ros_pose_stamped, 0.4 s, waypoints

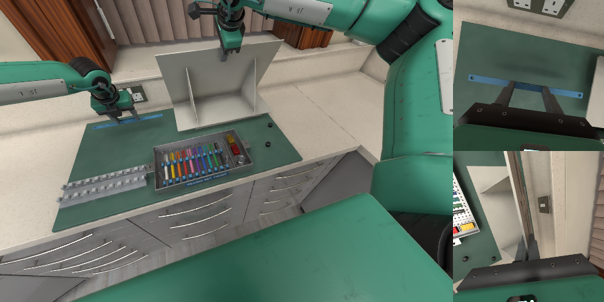R 692 -199 290, 50 -1 -87, 87 0 50, 3. L 715 185 104, 31 0 -95, 0 -100 0, 59. Base. Camera 129 -24 510, 60 -20 -77, -31 -95 0
right_pose: {position: {x: 0.6920, y: -0.1992, z: 0.2902}, orientation: {x: 0.685, y: 0.681, z: 0.181, w: 0.185}}
right_gripper: {position: 0.0028}
left_pose: {position: {x: 0.7149, y: 0.1846, z: 0.1042}, orientation: {x: 0.987, y: -0.002, z: 0.159, w: 0.000}}
left_gripper: {position: 0.0588}
base: {forward: 0.0000, left: 0.0000, turn_left: 0.000}

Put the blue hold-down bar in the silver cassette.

right_pose: {position: {x: 0.6916, y: -0.1989, z: 0.2913}, orientation: {x: 0.685, y: 0.681, z: 0.182, w: 0.187}}
right_gripper: {position: 0.0000}
left_pose: {position: {x: 0.5701, y: 0.1553, z: 0.1032}, orientation: {x: 0.987, y: -0.002, z: 0.158, w: 0.001}}
left_gripper: {position: 0.0490}
base: {forward: 0.0000, left: -0.0001, turn_left: 0.000}
